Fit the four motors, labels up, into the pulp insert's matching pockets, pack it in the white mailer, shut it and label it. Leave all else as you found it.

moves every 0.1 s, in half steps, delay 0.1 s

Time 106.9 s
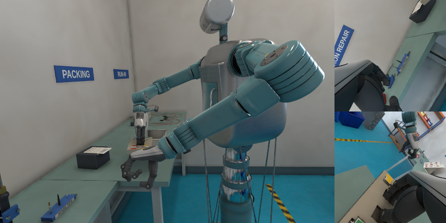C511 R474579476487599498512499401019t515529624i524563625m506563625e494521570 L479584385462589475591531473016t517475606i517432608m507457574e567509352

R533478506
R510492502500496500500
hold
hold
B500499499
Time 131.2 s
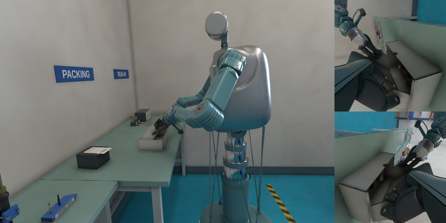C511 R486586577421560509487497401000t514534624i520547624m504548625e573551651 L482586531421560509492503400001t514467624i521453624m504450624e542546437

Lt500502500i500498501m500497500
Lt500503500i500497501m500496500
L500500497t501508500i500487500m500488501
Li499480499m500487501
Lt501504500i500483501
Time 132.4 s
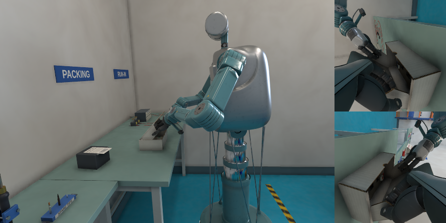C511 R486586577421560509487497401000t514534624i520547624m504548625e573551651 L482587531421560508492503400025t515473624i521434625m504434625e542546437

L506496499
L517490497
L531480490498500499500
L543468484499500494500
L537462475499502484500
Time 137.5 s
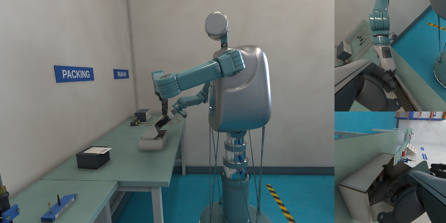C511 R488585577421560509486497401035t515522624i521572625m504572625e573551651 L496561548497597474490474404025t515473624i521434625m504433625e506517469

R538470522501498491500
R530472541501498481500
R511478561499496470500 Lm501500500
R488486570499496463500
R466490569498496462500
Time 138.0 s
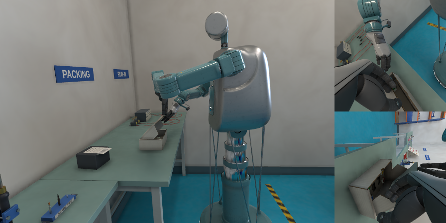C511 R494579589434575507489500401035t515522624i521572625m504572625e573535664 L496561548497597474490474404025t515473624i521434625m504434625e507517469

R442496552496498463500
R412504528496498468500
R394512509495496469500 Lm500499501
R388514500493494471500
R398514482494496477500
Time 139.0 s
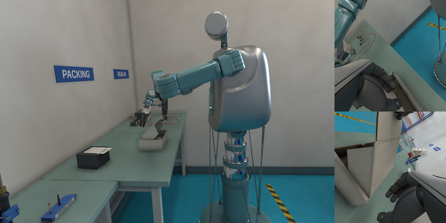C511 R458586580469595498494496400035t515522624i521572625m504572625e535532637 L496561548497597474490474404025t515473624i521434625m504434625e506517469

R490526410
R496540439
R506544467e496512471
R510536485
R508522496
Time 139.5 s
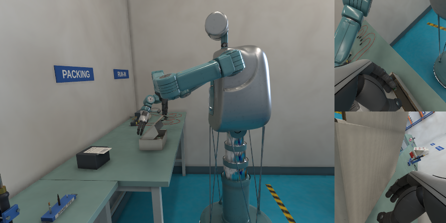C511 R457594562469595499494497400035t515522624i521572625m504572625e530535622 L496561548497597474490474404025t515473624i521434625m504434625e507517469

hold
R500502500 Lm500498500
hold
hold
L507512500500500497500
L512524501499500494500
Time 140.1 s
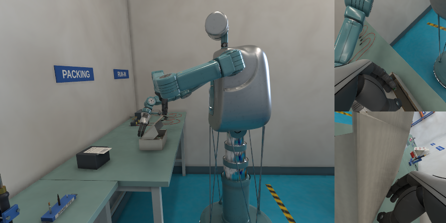C511 R457596562469595499494496400035t515522624i521572625m504572625e531536621 L496561548497597474490474404025t515473624i521434625m504433625e507517469

R502500501i500500501 L514530500500500493500
L513530499m499499501
R503500500 L513528499501500506500
L510526500500500517500
L508524499501498523500
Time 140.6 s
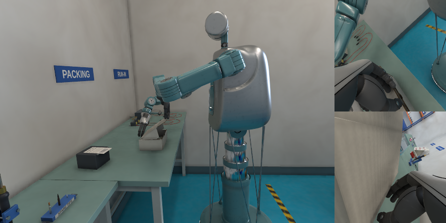C511 R458596562469595499494497400035t515522624i521572626m504572625e531536622 L500568548499597475489475404025t515473624i521434625m504434625e508521468

R502500501 L507524497503498524500m500498502
R503502500501498498500i500500499 L504522498502500526500m501497502
R503502500 L501520498501500530500i499499501
L500518497501498533500
R503502500i501500500 L498518496503498534500i498498501m500496501
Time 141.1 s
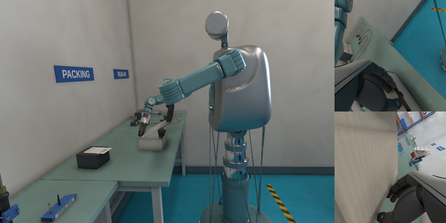C511 R458596562469595499494497400035t515522624i520571625m504572625e531536622 L502573549477595477494475403024t515473624i522435625m504435625e510524465

L495518497503498534500i498497501
R506502499i502500500 L492520497501498533500
L491522496502496536500i498496501
L488524496502496538500i498495501e510524502
R507502497 L486526495501496540500i498494501m500496501
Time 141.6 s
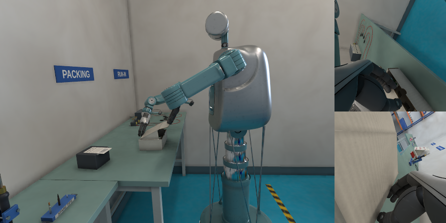C511 R458596562469595499493497400035t515522624i520572625m504572625e531536622 L504576549451585480501478402023t515473624i521436625m504434625e512530464

Ri503499500 L483526496501496540500
L483526496502498538500i498493501
Ri503499500 L482526497502498536500
L484526499501498533500m501497502
R506504499500498500500 L484526499503498531500
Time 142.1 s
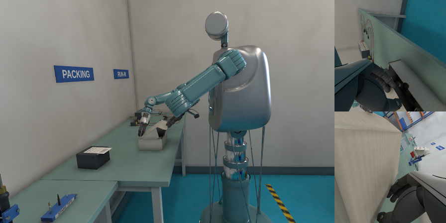C511 R458596562469595499493497400035t515522624i521572625m504572625e531536622 L502582548424563483509483402026t515473624i521433625m503433624e517539465

L484526499503498527500m502497503
R503504500 L483526500502498521500
L487518501i499499500m501498502
L493508500499500504500i500501500
hold
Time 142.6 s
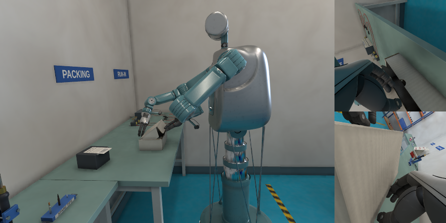C511 R458596562468595499493497400035t515522624i522571625m504572625e531536622 L499587549414549483512487402027t515473624i520430626m505433626e520543466

L496502499i500502500
R506502499i500500501 Li501503499
R504494501 L491504499m499497501
R504488501 L488504499e493492503
R506486499 L486504500500500497500
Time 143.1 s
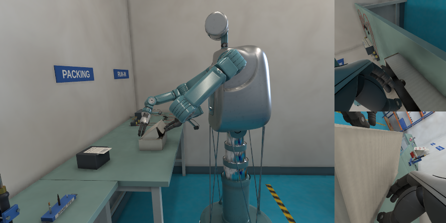C511 R458595562469595499494497400035t515522624i521572626m504572625e531536623 L498588549414548484512487402025t515473624i521434625m504434626e520543466

R508486496 L484502501
R518486495i500500499 L483504500499498494500
R529482496 L483502500499498492500
R538482498i501501499 L486504500500498490500
R541482497 L491506499500500490500
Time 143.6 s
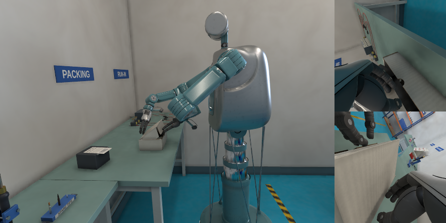C511 R461591561468595499494497400034t515522624i521571625m504572625e532535627 L496588549416552483511486402025t515473624i521434625m504434625e519541466

R538490495i501502500 L494508498499500492500
R532496496 L496504499499500492500m500496501
R531502497i502502501 L496502499499498492500
R532504496 L498500499499498494500
R537508496 L503500500500500497500
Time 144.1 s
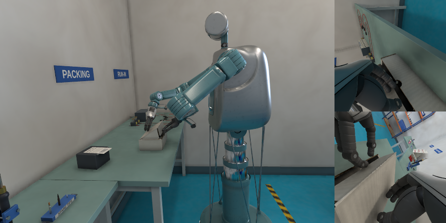C511 R469587560467595499493496400035t515522624i520571625m504572625e535535634 L496590549421558483510485402025t515473624i521434625m504433625e518540465

R539512496 L508502499
R531514497i503502501 L506502499
Lm499498501
hold
Lm499499501
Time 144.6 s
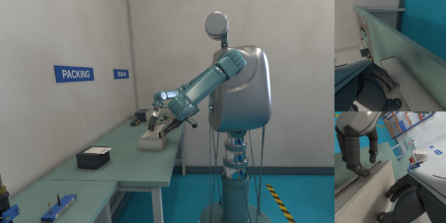C511 R475587560468595498493496400035t515522624i521572625m504572625e538536637 L498591549422560483509484402025t515473624i521434625m504432625e519541465

R507512500 L497496500
R522514501504500505500 L514488498500498497500
R537516499504500512500 L531480495500500493500
R537514496501500513500e521508522 L529476491510510490500m500501500
R529512496501498508500i501500500e516506516 L512474489517520490500m500502499
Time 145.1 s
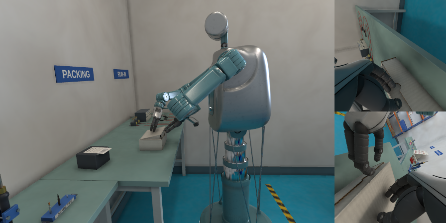C511 R480588559462593499493497400035t515522624i522573626m504572625e541538640 L502588548424563484508485401026t515473624i521434625m504432626e519540462

R524512497503498507500 L500474486521526488500
R523512499501500506500 L498474482521526488500e503450426
R523512499501500506500 L498474462512516479500e504438427
R521516498503500507500 L495474441502504472500e505428430
R520518499501500508500i500500499 L494474432497500469500
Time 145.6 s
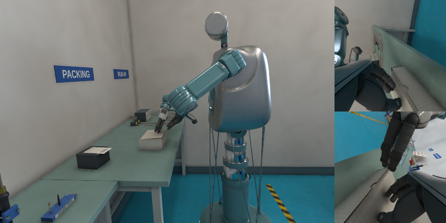C511 R485590559457590500494497400035t515522624i522572626m504572625e545540642 L503583544431572507489499401025t515473624i521434625m504434625e519529447

R520518499 L494476435497500469500
R512512501500500503500i499500500 L496484461498500479500
hold
hold
hold
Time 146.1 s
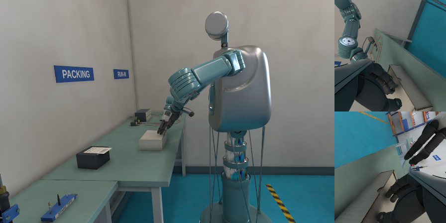C511 R488593558453588500494497400035t515522624i521571625m504572625e548542643 L503578531447585506489500401025t515473624i521434625m504434625e521515436

L498500499
hold
R499488502 L496488499503496500500i500499500
R499462502 L487468498506488499500t501496499i500502499m501502499
R499440512497508500500 L469458493510480497500t501500500i500499500m500501500
R501434533494522498500 L449468489515474496500t501497500i500501500m500501500
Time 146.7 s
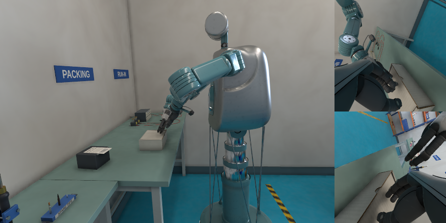C511 R488587559453588500493497400035t515522624i521572625m504572625e548540645 L500574531448585505495503400022t515471624i521434624m504434625e522513434

R503444556491530499500 L435480484518470498500t500494499i500503500m500502500
R503462573488534499500 L431490481518468498500t500492498i500505499m500503499
R503480583487534498500 L427496478517466500500t499502501i500499501m500499500
R504488588486534500500 L428500477517466500500i500498501
R503494590487536501500 L430504475518468503500e510520497
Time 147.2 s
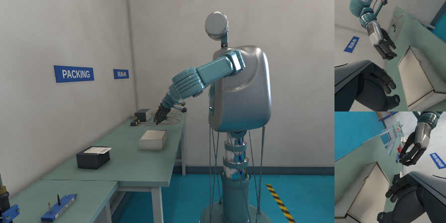C511 R489576577455589504465487407035t515522624i521572625m504572625e561537658 L483570526448586504524518405018t515468623i521436625m504436625e526517431

R506498589489536502500 L431506473519468504500e510522500
R506500589489534502500 L432508472518468505500
R505502591490536503500 L434510469518468505500
R502506592490536503500 L436514465517468507500
R501508593492536501500 L436514462516466509500
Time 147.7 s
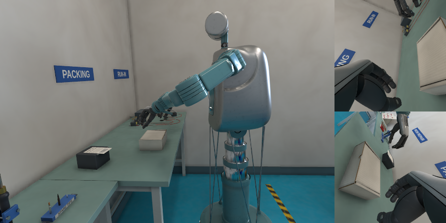C511 R491576601456589510437477426035t515522624i521572625m504572625e579532667 L464572518445583503549535420022t515471624i521435625m504434625e529524432

R502508594494536501500 L440516460516466509500
R502510594494538501500 L444518458515468510500
R501514593494538501500 L446522452514468512500
R499518592494536501500 L448524449515468513500e512536514
R495524584495534504500 L455526446515468513500e512534514
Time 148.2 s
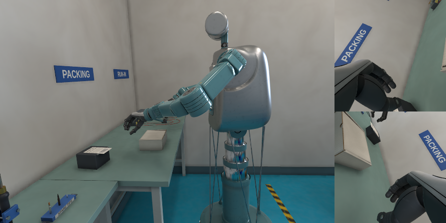C511 R492579627460590519417472452035t515522624i521572625m504572625e590527671 L448577507438579496567550444022t515471624i521435625m504434625e532534435

R492530570495532504500 L463528442512468514500
R494526547498522503500e507514493 L472530439511468515500
R496512519499510502500 L479534436510466517500
R499502504 L484536440509468516500
L485538448509472516500
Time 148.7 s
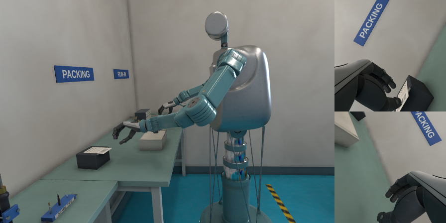C511 R491584640461589523410469470035t515522624i521572625m504572625e592529670 L439585490431571485572564472022t515471624i521435625m504434625e537544439

L489530463506478512500
L495514482
L498502496
hold
hold
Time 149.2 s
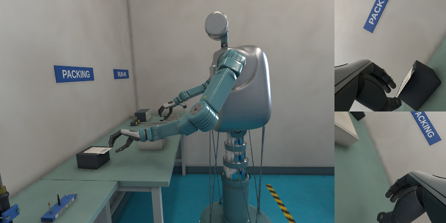C511 R491584640461589523410469470035t515522624i521572625m504572625e592529670 L437589483429567479570569483022t515471624i521435625m504434625e538548442

hold
L483508503
L468518507
L461514510e473502532
L464506509
R500500500 L468500507
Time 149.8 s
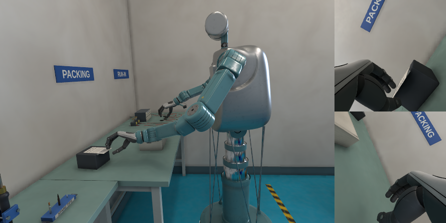C511 R491584640462589523410469470035t515522624i521572625m504572625e592529670 L430592485429567479570570483022t515471624i521435625m504434625e534548448

L473502508
L482500505
hold
hold
hold
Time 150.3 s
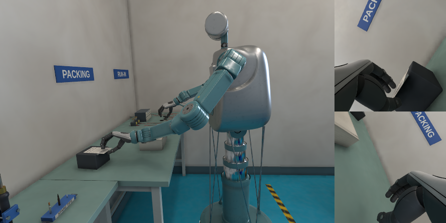C511 R491584640461589523410469470035t515522624i521572625m504572625e592529670 L425592486429567479570569483022t515471624i521435625m504434625e531548452

Lt500494500i500504500m500504500
hold
Lt500494500i500505500m500505500
Lt500495500i500505500m500505500
Lt500495500i500505500m500505500
Lt500495500i500505500m500505500
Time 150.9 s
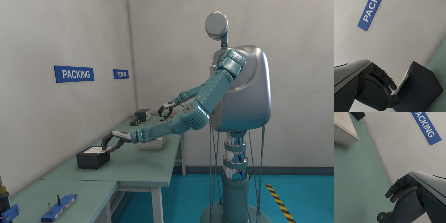C511 R491584640461589523410469470035t515522624i521572625m504572625e592529670 L426592486429567479570569483010t515465625i521440625m504440625e531548452

Li500501500m500505500
Lt500500499m500505500
Li500500499m500505500
Lt501493498i500505498m500500499
Lt501488497i500507498m500501498
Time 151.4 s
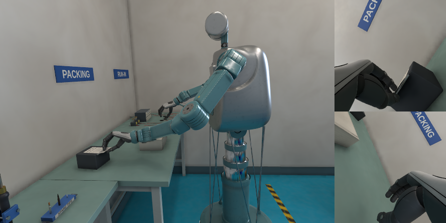C511 R491584640461589523410469470035t515522624i521572625m504572625e592529670 L426592486429567479570570483005t515464625i521442625m504447626e531548452

Lt501485496i499508498m501502498
Li499509497m501504498
Lt501490497
Lt501491497m500505498
hold
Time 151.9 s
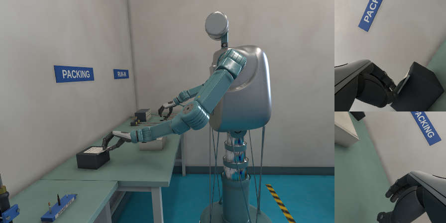C511 R491584640461589523410469470035t515522624i521572625m504572625e592529670 L426591486428566479570570483000t515459624i521443625m504445625e531548451

hold
L498490499
L498476499500500500500
L503464500501500506500
L507456497502500511500
L510454497504500522500t501494498i500505498m500502499
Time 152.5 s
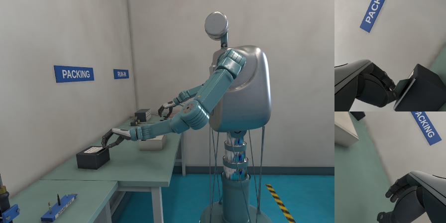C511 R491584640461589523410469470035t515522624i521572625m504572625e592529670 L426586486427565480568572484000t515457624i521446625m504447625e532547448

L510454497507500529500t501496499i500504499
L510452500508500527500t501495499e508498489
L508444499504500522500
L508436499502500514500t501494498i500505498
L508432499501500508500
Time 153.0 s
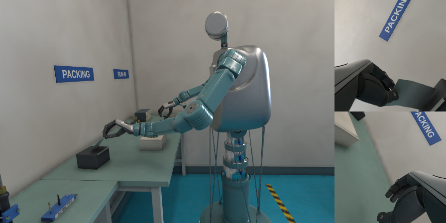C511 R491584640461589523410469470035t515522624i521572625m504572625e592529670 L428573485415550482552585487000t515458624i521446625m504446625e534547446

L506432499
L503442500500500503500
L498466499
hold
L500500500
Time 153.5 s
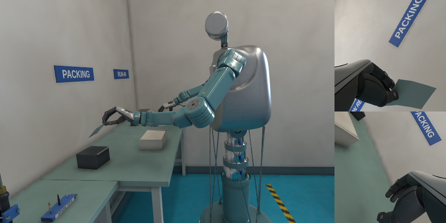C511 R491584640461589523410469470035t515522624i521572625m504572625e592529670 L429557485413546483548587488000t515458624i521446625m504446625e535543441

hold
B500501500
B501507495
B503519486
B506532477
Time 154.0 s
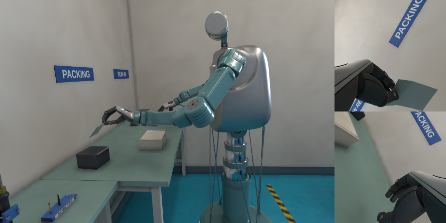C511 R491584640462589523409469471035t515522624i521572625m504572625e594529667 L428557486413546484548587487000t515458624i521446625m504446625e532543438

B508543469
B510552463
B511557459
L498500499 B511559458
B511558458
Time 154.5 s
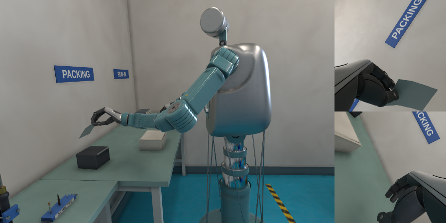C511 R496584629465589528407469482035t515522624i521572625m504572625e601529645 L415557483411546494546587482000t515458624i521446625m504446625e514543425

B510554461
B509547466
B507537473
B505525481
B502512490
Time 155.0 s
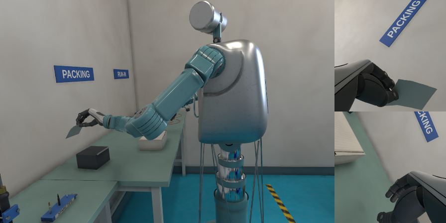C511 R500584614469589533405469496035t515522624i521572625m504572625e606529615 L397558482412546507543587476000t515458624i521446625m504446625e487543410

hold
hold
hold
hold
hold
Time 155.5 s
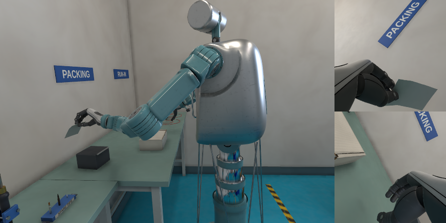C511 R500584614470589533405469497035t515522624i521572625m504572625e606529614 L397557483412546508543587475000t515458624i521446625m504446625e486543410

hold
R498500496498500499500i500499500 L505500503
R489494478488498496500 L525504520
R477490457476496496500 L547508540
R470486445468496497500 L566510559
